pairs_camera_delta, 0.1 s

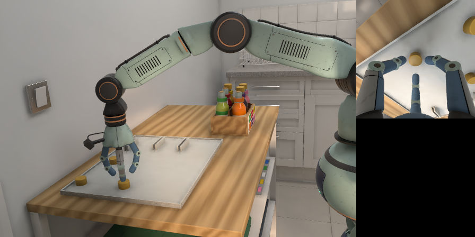R -163 157 1021, 8 96 28, -17 -27 95, 46, tips 0 -31 147, 27 16 146, -27 16 146. Base. Camera 478, -8 -96 -28

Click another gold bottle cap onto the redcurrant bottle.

position x=+0 y=+14 z=+3 grip=+1 thumb thumb_x=+0 thumb_y=+0 thumb_z=+0 index index_x=+0 index_y=+0 index_z=+0 middle middle_x=+0 middle_y=-1 middle_z=+0 | base forward=+0 left=+0 turn_left=+0.0
